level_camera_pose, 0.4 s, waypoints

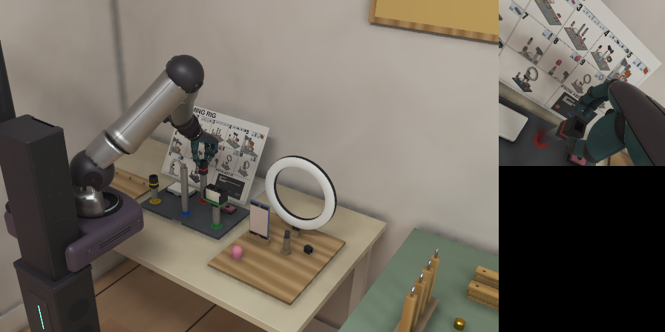R -147 856 1637, 1 100 0, 58 -1 81, 39, tips 15 20 124, 24 73 126, 6 74 125, -10 41 64, -22 39 59. Base. Camera 1781, 1 47 88, 100 -2 0
R463714659501600500558499581039t500500500i500500500m500500500r500500500l500500500 B500500500

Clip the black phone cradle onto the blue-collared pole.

R463709659501600500558499581039t500499500r500499501l500500501
